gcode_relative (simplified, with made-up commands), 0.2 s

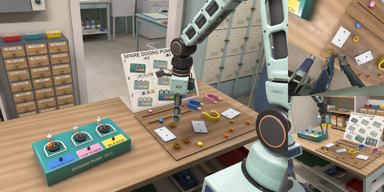R 424 18 132, 0 -1 -100, 75 -66 0, 14. Base. Camera -208 512 635, 78 -42 -46, -47 -88 3

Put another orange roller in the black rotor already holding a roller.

G91 G1 X13.0 Y55.1 Z6.6 A0.0 B0.0 C5.9 S0.5
